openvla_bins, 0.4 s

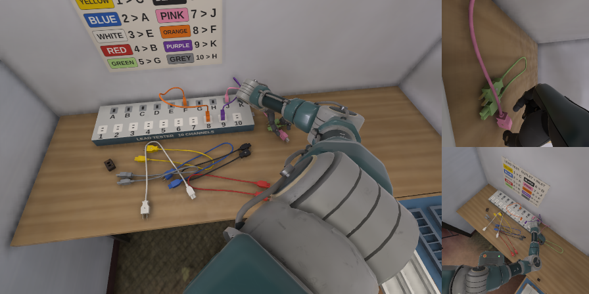R 249 -69 818, 35 88 32, 85 -44 29, 23, tips 16 20 124, 15 73 125, 6 44 74, -10 40 66, -22 39 60. Base. Head -45 57. Camera 692, 0 -54 -84

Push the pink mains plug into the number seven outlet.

132 140 136 128 128 128 43 128 129 129 128 126 129 128 128 128 128 128 129 128 128 128 128 128 128 128 128
